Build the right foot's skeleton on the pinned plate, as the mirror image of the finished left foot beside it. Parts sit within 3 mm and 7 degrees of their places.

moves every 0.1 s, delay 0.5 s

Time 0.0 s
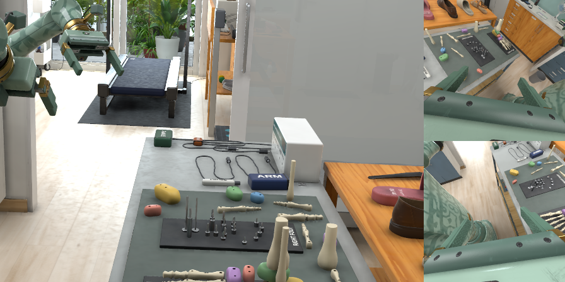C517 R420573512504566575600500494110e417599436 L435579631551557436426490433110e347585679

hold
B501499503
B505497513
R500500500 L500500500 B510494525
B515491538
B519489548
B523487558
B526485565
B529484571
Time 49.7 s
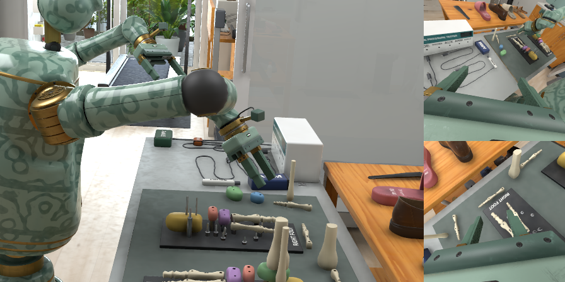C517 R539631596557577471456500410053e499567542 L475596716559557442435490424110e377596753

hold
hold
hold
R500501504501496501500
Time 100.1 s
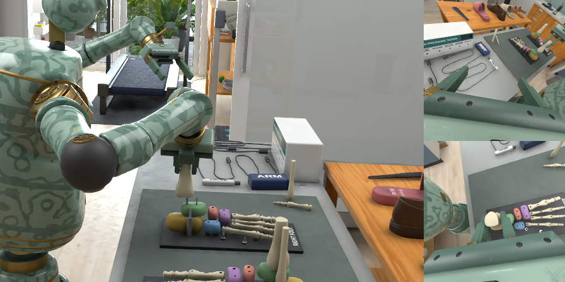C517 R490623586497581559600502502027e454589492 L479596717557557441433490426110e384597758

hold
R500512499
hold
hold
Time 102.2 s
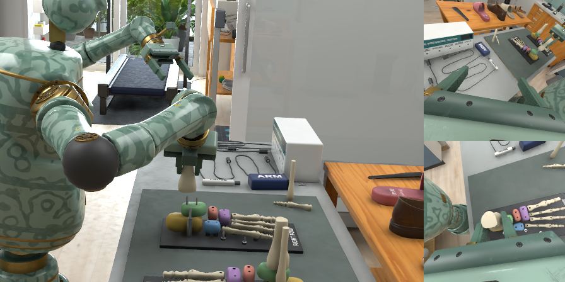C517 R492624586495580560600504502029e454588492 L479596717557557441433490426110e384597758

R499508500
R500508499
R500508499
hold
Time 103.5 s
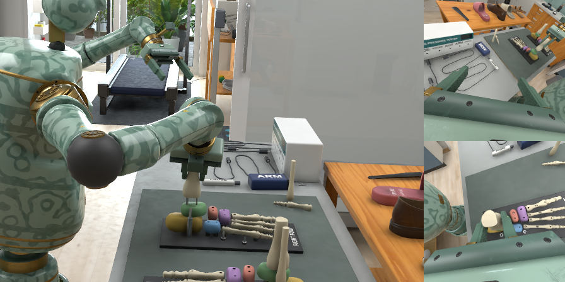C517 R495627587494579561600506501029e456588493 L479596717557557441433490426110e384597758

hold
R500503499499500498500
R501505499499500496500
R501504499
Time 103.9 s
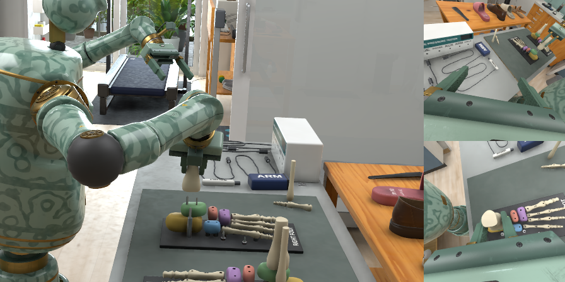C517 R494623586494579561600506501029e456587493 L479596717557557441433490426110e384597758

hold
hold
hold
R500500499499501499500
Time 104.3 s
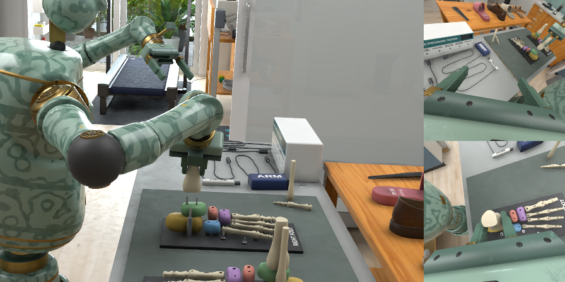C517 R495624586496580560600504502029e456587493 L479596717557557441433490426110e384597758

R500501499
R499502500
R499503500
R500504500
R500505499
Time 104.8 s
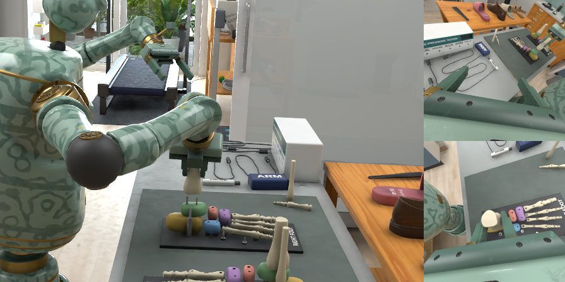C517 R495624586497580560600503501029e456588493 L479596717557557441433490426110e384597758

R500506499
R499507500
R500505500
hold
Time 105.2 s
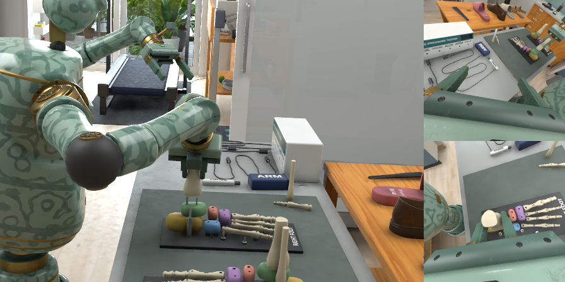C517 R495626586498580560600502501029e455588493 L479596717557557441433490426110e384597758

hold
R500505499
R500510499
R500510499
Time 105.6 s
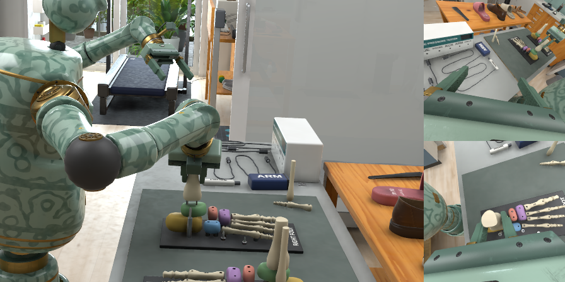C517 R495629586498580560600502501029e455588493 L479596717557557441433490426110e384597758

R500506499
R500503499
hold
hold
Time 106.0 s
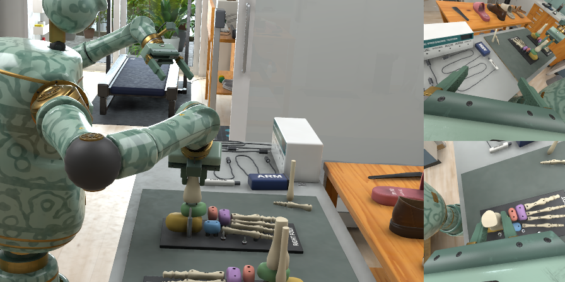C517 R495630586498580560600502501029e455588493 L479596717557557441433490426110e384597758

R500503500499500499510
hold
hold
R499500500500500500500
R499492500
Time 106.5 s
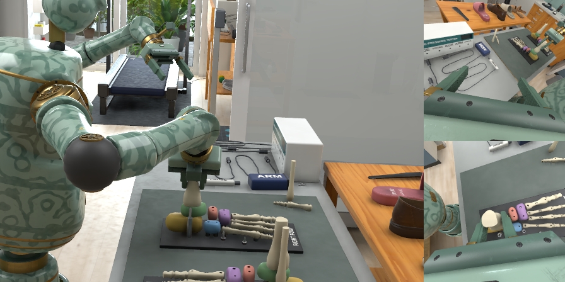C517 R495632586498580560600502501029e455589493 L479596717557557441433490426110e384597758

R499480500
R500467500
R499456500
R499455500
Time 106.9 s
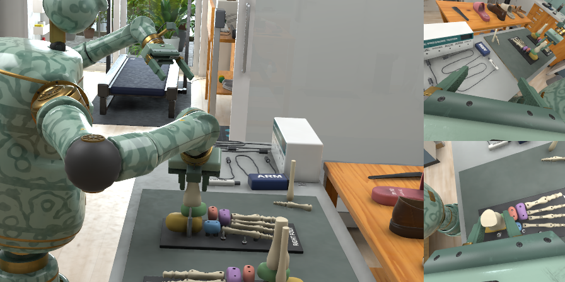C517 R495633586498580560600502501039e455589493 L479596717557557441433490426110e384597758

R499463500
R503476503501499500500
R509488508
R518497517501500500500
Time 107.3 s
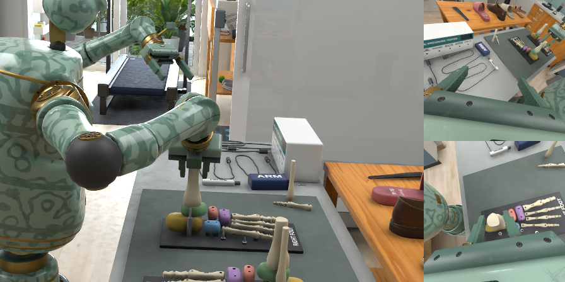C517 R495623586498580560600502500039e455588493 L479596717557557441433490426110e384597758

R529504527502500500500e528481517
R537508534503500500500e534477523
R540509536503500499500e537481528
R541510536503500499500
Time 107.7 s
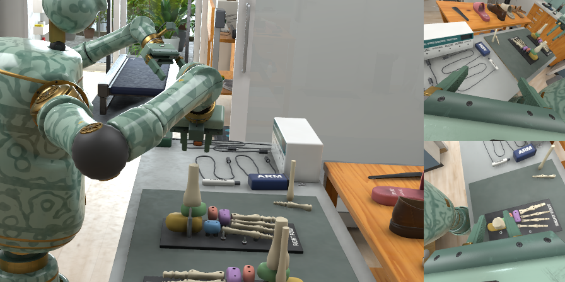C517 R496609587498580560600501501039e458584494 L479596717557557441433490426110e384597758

R541511537503500499500
R541512537503500499500
R541512537503500498500
R541512537503500498500
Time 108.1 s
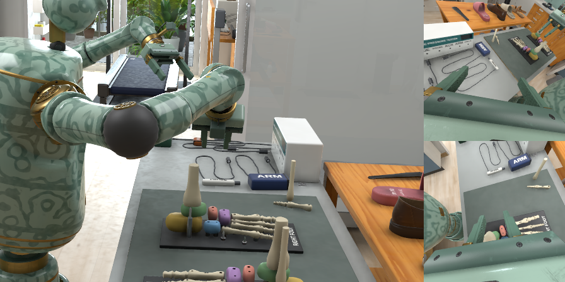C517 R508611599498578562600502501039e470576501 L479596717557557441433490426110e384597758

R541511536503500499500e528503543
R541512536503500499500
R540513536
R539513535502500499500
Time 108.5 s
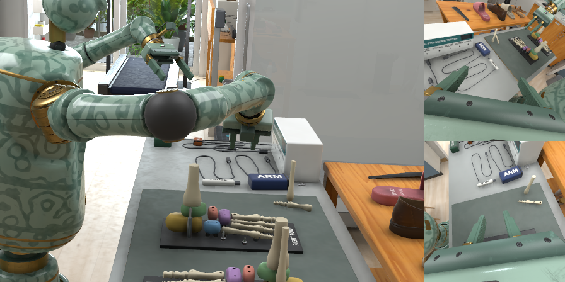C517 R525616615497576565600502503039e485573516 L479596717557557441433490426110e384597758

R538511534503500499500
R531510528
R523508520502501499500
R514504512
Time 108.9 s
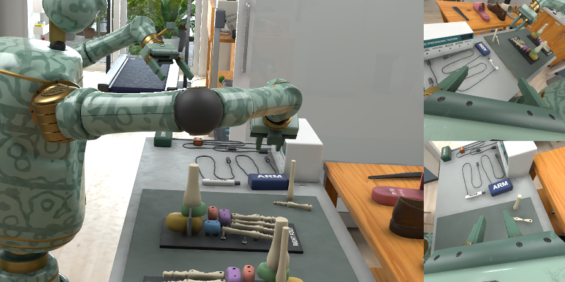C517 R542621631497573568600501504039e497574534 L479596717557557441433490426110e383597758

hold
R502500500
R500500499500500499500
R500500500
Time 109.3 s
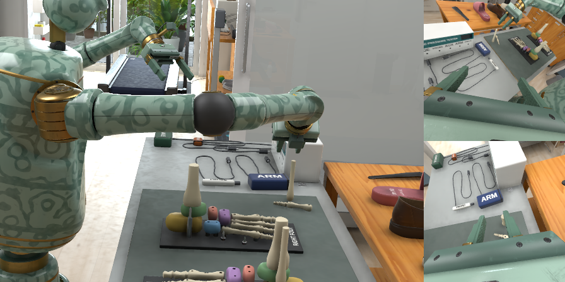C517 R556626645496571570600501504039e503581556 L479596717557557441433490426110e383597758

hold
hold
R501505500
R503512500
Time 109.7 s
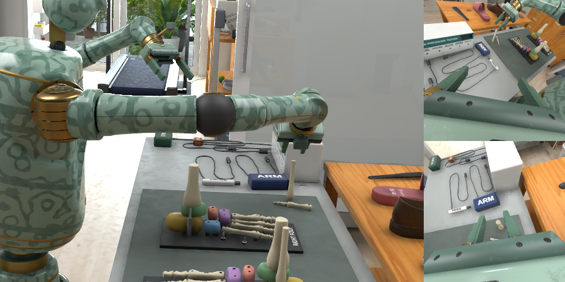C517 R558627647497571571600500504039e504583561 L479596717557557441433490426110e383597758

R502520500
R501526500
R500530500
R500530500
R500520499
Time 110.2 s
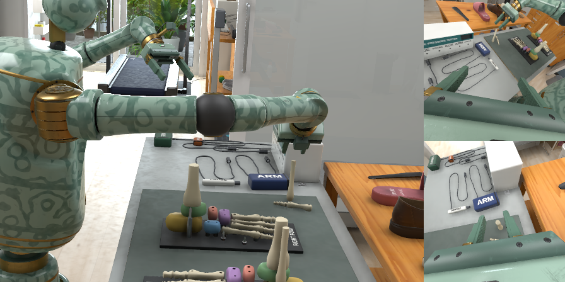C517 R559627647497571571600500504039e504583562 L479596717557557441433490426110e383597758

R499509499
hold
R499500500
hold
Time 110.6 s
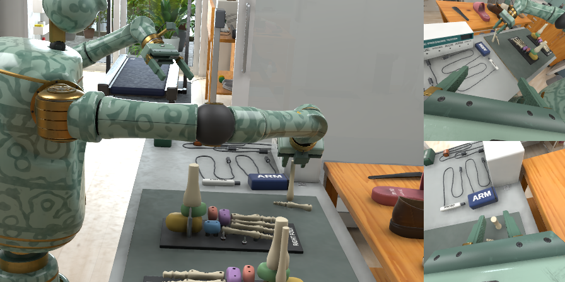C517 R559638648497571571600500504039e504589563 L479596717557557441433490426110e383597758

R500500500500500500461
hold
hold
hold
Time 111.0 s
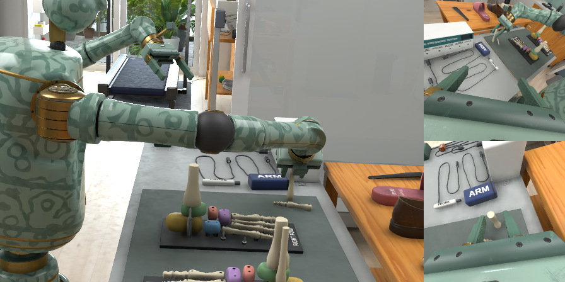C517 R559644648497571571600500504039e504592564 L479596717557557441433490426110e383597758

hold
hold
R500489500
R500478500
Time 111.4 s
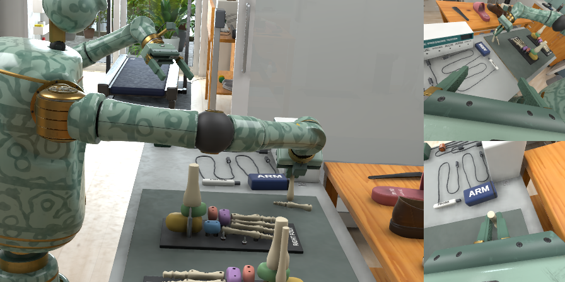C517 R559644648497571571600500504011e504593564 L479596717557557441433490426110e383597758

R499474500
R498478498
R493479492
R486479485
R478475478
R472471472e489478455
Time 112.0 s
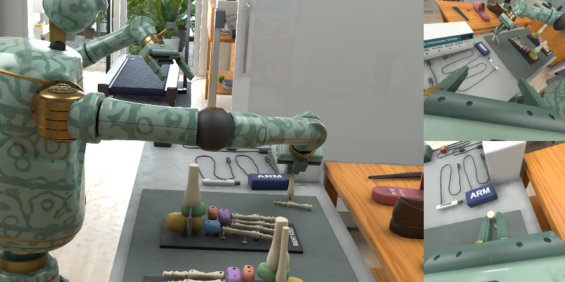C517 R559639648497571571600500504011e504590564 L479596717557557441433490426110e383597758

R469469469e484477453
R467470468e481480455
R467472467
R467473467
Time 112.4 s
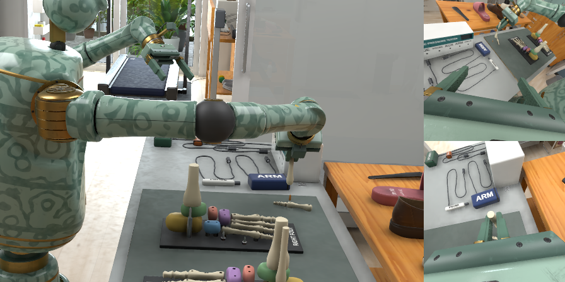C517 R557631645498571571600500504011e504585557 L479596717557557441433490426110e384597758

R467473467
R467474467
R466474466
R466476466
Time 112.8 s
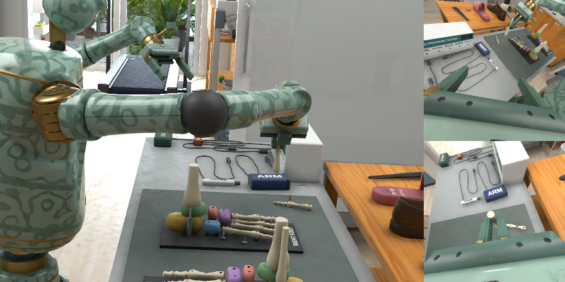C517 R545618632498571571600499503011e498576537 L479596717557557441433490426110e384597758

R465477465501499501500
R465479465
R464481464
R464484464
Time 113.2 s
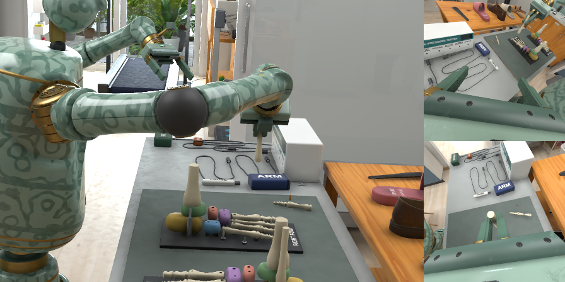C517 R532607617498571571600499503011e488572520 L479596717557557441433490426110e384597758

R464489463
R463494463
R466505466
R472517471
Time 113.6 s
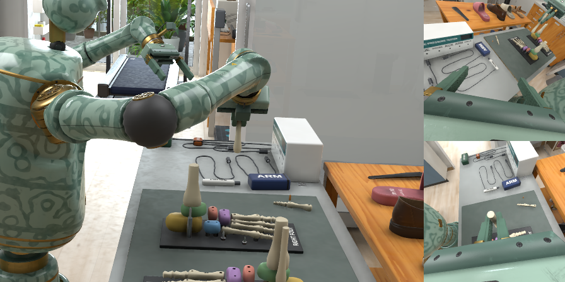C517 R518597602498570571600499503011e475574506 L479596717557557441433490426110e384597758

R481531480e469525490
R489542489e475523494
R496546495e482518496
R499543498
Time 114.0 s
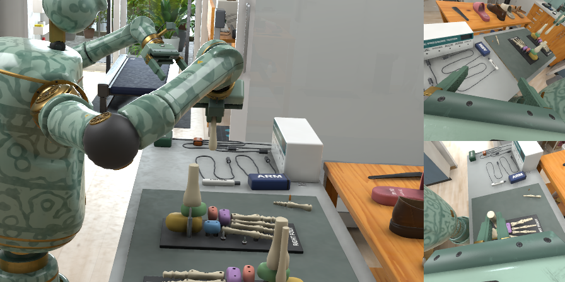C517 R503592586498570571600499503011e460581495 L479596717557557441433490426110e384597758

R499534499
R499524500
R500512499
hold
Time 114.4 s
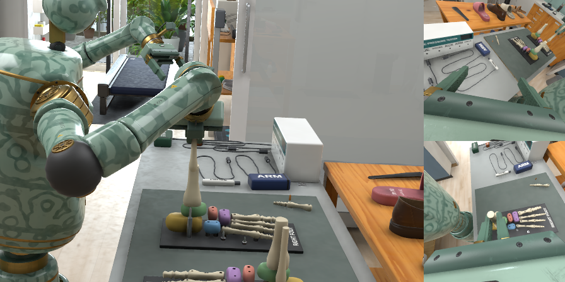C517 R494605577498570571600500504011e447592490 L479596717557557441433490426110e384597758

hold
hold
R500501501499500499504
R501503501
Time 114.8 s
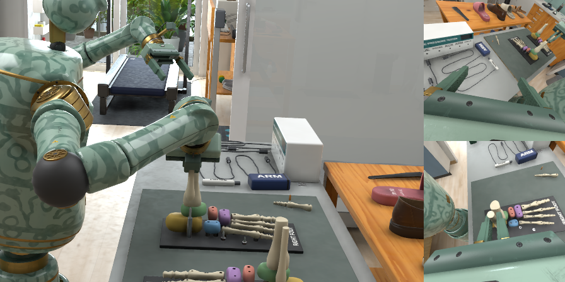C517 R494619577497570571600500504011e443595489 L479596717557557441433490426110e384597758

R501504501
R500504500
R499504500
R499505500
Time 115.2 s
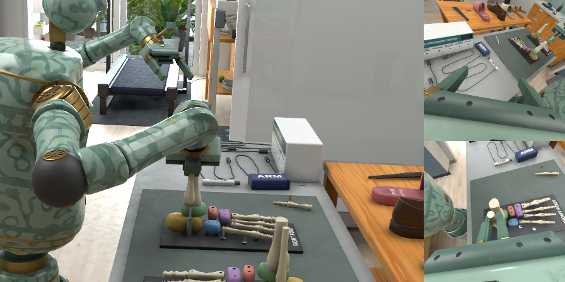C517 R494620577497570571600500504011e442595489 L479596717557557441433490426110e384597758

R500507500
R500510499
R500513499
R500513499
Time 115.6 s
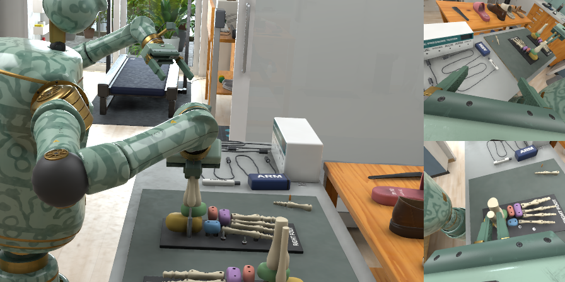C517 R494622577498571571600499504011e443595489 L479596717557557441433490426110e384597758

R500509500
R501506500
hold
hold
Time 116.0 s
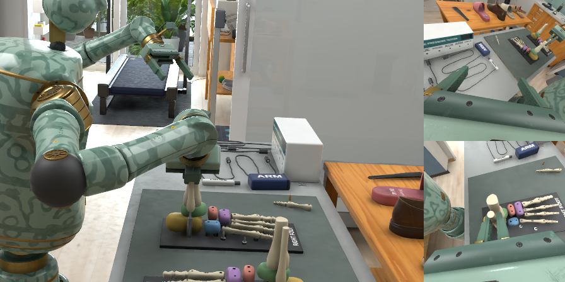C517 R494626577498571571600499504011e442595489 L479596717557557441433490426110e384597758

hold
R500503500499500500510
hold
hold
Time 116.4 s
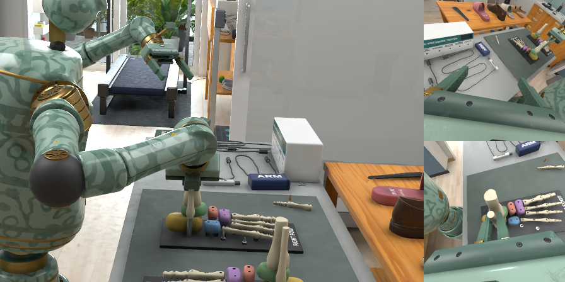C517 R494629577497570571600499504011e442595489 L479596717557557441433490426110e384597758

hold
R499494499
R500487499
R500479500
R500470501
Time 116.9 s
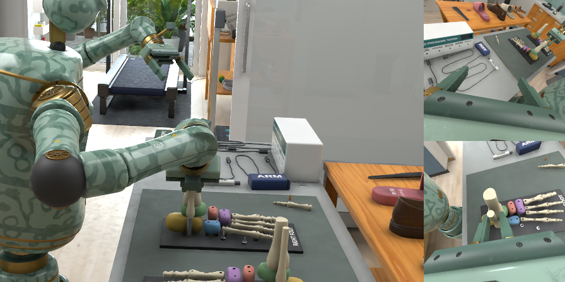C517 R494630577497571570600500504021e442595489 L479596717557557441433490426110e384597758

R499466500e505500501
R499466500
R499472500501500500519
R500481500
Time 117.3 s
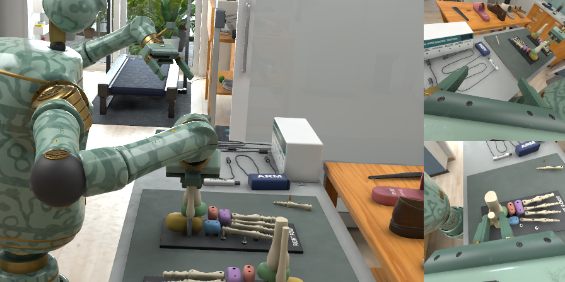C517 R494626577498571570600499504021e442595489 L479596717557557441433490426110e384597758

R500489500
hold
R499498500
hold
